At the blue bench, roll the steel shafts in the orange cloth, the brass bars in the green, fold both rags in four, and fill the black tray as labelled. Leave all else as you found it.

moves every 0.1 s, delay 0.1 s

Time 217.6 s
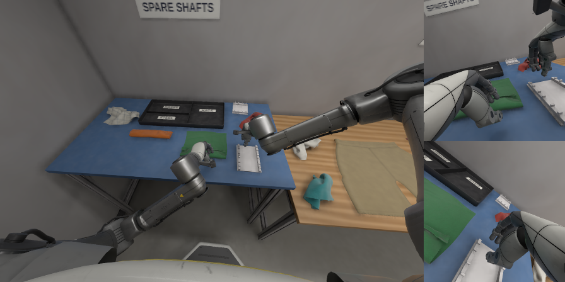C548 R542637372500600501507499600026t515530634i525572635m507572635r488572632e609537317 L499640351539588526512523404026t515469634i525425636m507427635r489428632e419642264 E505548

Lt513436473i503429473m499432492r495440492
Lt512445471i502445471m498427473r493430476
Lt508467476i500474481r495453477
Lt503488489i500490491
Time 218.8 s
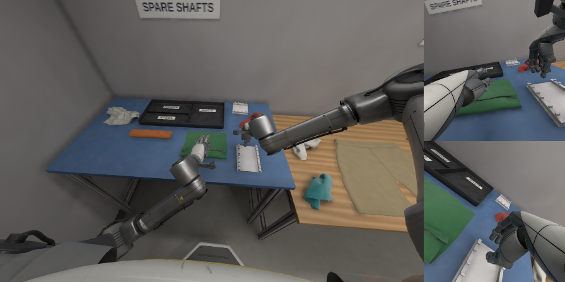C548 R542637372500600501507499600026t515530634i525572635m507572635r488572632e609537317 L500641349546585528516523404039t530395601i529345605m505335610r481344605e419643258 E505548

L504505491502498485500
L505505490503498484500
L505505490503498484500
L505505490502497484500
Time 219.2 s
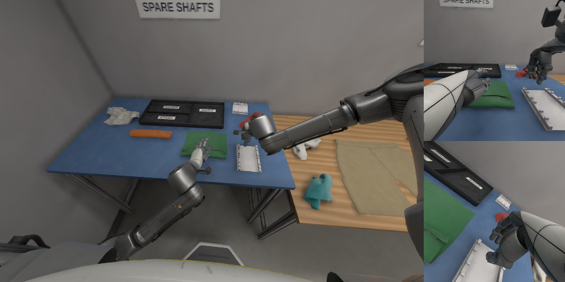C548 R543636372500600501507499600026t515530634i525572635m507572635r488572632e610537317 L503642346561572532523522405039t531395601i529345605m505335610r481344605e421645245 E505548

L505505491502497486500
L505505492502498488500
L503503494502499490500
L501502496501499493500
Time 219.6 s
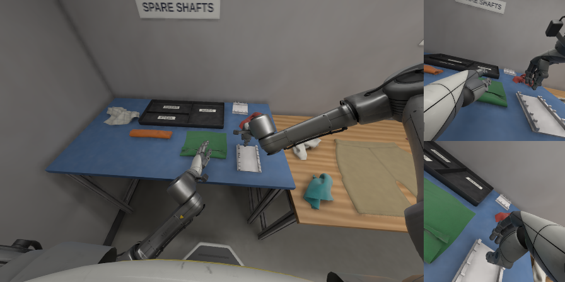C548 R542636372500600501507499600026t515530634i525572635m507572635r488572632e609537317 L505643343573559536530520407039t531395601i529345605m505335610r481344605e426647234 E505548

L501501498500499496500
hold
L500499499
hold
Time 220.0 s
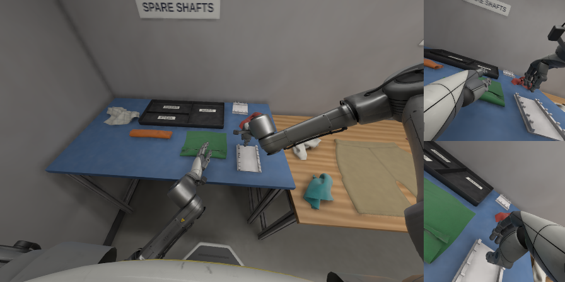C548 R542637372500600501507499600026t515530634i525572635m507572635r488572632e609537317 L506644343575555537532519407039t531395601i529345605m505335610r481344605e427647232 E505548

hold
L499500499
L499502500
L499506500
L500509500
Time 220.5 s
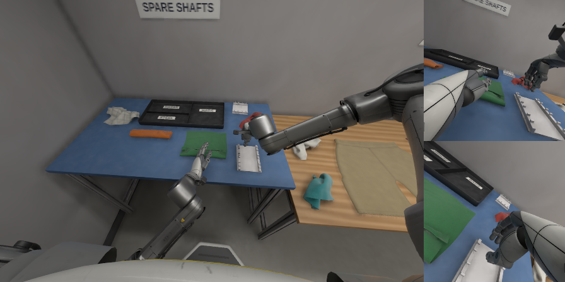C548 R542636372500600501507499600026t515530634i525572635m507572635r488572632e609537317 L506645343575555537532519407039t531395601i529345605m505335610r481344605e427647231 E505548

L499511501e500500500
L499512501e499500500
L499512501
L500510500
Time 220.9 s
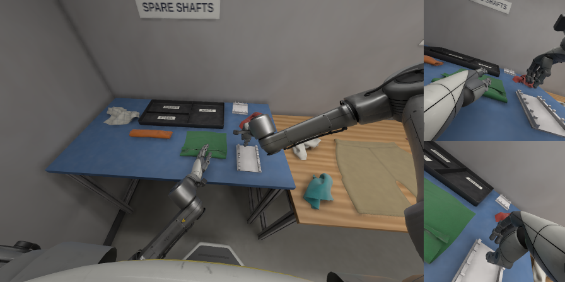C548 R542636372500600501507499600026t515530634i525572635m507572635r488572632e609537317 L505650344575555537532519407039t531395601i529345605m505335610r481344605e427647231 E505548

L499507500
L499504500
hold
L500501499
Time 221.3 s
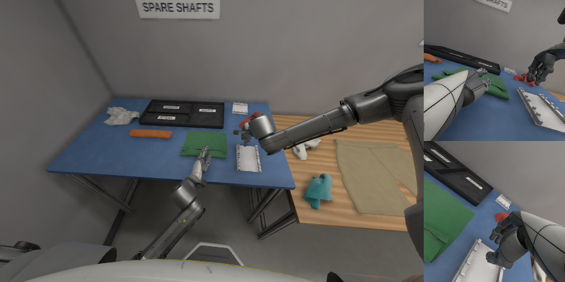C548 R542636372500600501507499600026t515530634i525572635m507572635r488572632e609537317 L505652344575555537532519407039t531395601i529345605m505335610r483343604e428647230 E505548

Lr497501501
hold
hold
Lr496502502
hold
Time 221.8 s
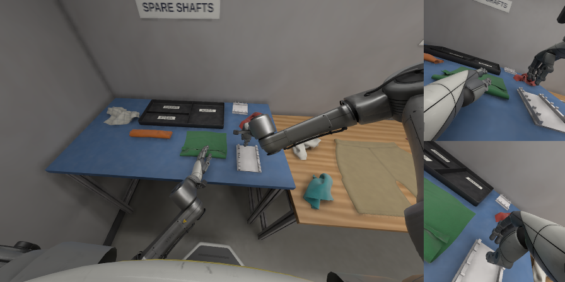C548 R542636372500600501507499600026t515530634i525572635m507572635r488572632e609537317 L505652344575555537532520407039t531395601i529345605m505335610r483343604e429647230 E505548

L500500501r496502502
L500500502r496502502
L500500504r495502502
L500501506
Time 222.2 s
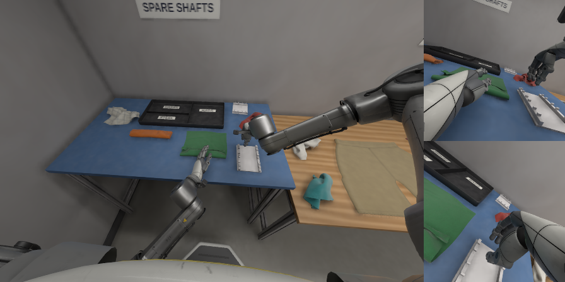C548 R542636372500600501507499600026t515530634i525572635m507572635r488572632e609537317 L505652345575555537532520407039t531395601i529345605m505335610r482343604e429647231 E505548

L500501508
L500501508r495502503
L500502509r494503503
L500502509
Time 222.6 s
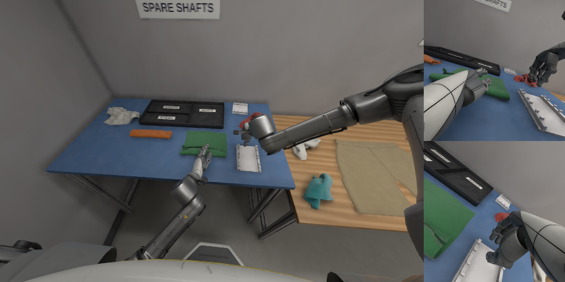C548 R542637372500600501507499600026t515530634i525572635m507572635r488572632e609537317 L506652348575555537531520407039t531395601i529345605m505335610r482342604e429647233 E505548

L500502508r494504504
L501501508r493504504
L501501508
L501501508r494504504
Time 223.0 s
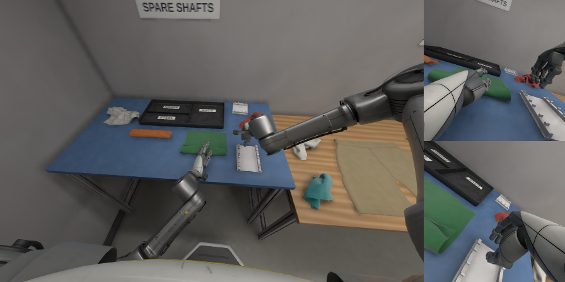C548 R542636372500600501507499600026t515530634i525572635m507572635r488572632e609537317 L506653352575555537531520407039t531395601i529345605m505335610r481343604e430647237 E505548

L500502508r495504504
L500502509
L501502509r495504504
L501502508
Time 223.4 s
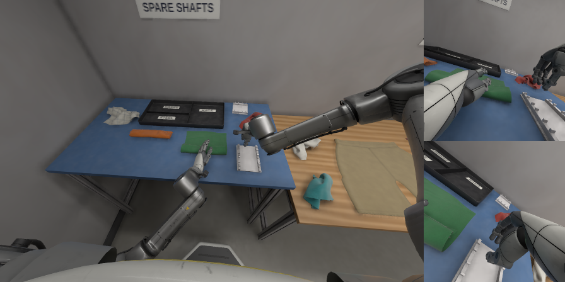C548 R542636372500600501507499600026t515530634i525572635m507572635r488572632e609537317 L506653356574555538532521407039t531395601i529345605m505335610r481344605e430647241 E505548

L500502508
L500502508
L500502507e497499511
L500502505
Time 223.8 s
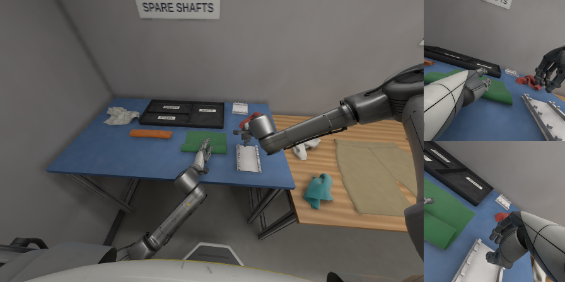C548 R542636372500600501507499600026t515530634i525572635m507572635r488572632e609537317 L506653359574555538531521407039t531395601i529345605m505335610r481344605e430647244 E505548

L500502504
hold
hold
hold
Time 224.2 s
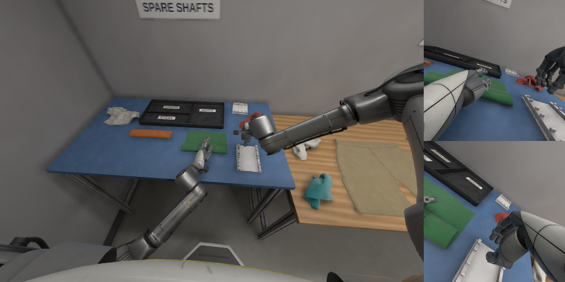C548 R542637372500600501507499600026t515530634i525572635m507572635r488572632e609537317 L507653360574556538531521407039t531395601i529345605m505335610r481344605e430647245 E505548

L500502499499500498500
Lr496503504
hold
hold
